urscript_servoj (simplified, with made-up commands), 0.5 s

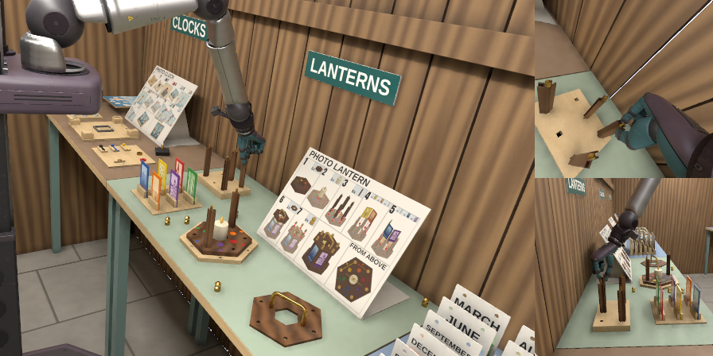R joints 5 74 17 78 -59 -7 23, 662 134 127, 4 2 -100, 84 54 4, 0, tips 15 36 124, 17 54 126, 6 43 69, -10 40 61, -20 38 57. Torso joints 976. Base. Camera -48 -1111 646, 51 78 -37, 86 -48 16
servoj([0.0902, 1.2987, 0.2990, 1.3541, -1.0243, -0.1295, 0.3932])
rq_move(255)
set_thumb([0.015, 0.036, 0.124])
set_index([0.017, 0.054, 0.126])
set_middle([0.006, 0.043, 0.069])
set_ring([-0.010, 0.040, 0.061])
set_little([-0.020, 0.038, 0.057])
set_torso([0.976])
set_base([0.000, 0.000, 0.0000])

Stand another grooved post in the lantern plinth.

servoj([0.1199, 1.2470, 0.3397, 1.3940, -1.0454, -0.0951, 0.3975])
set_thumb([0.017, 0.054, 0.118])
set_index([0.019, 0.036, 0.119])
set_little([-0.019, 0.037, 0.058])
set_base([0.000, 0.000, 0.0001])
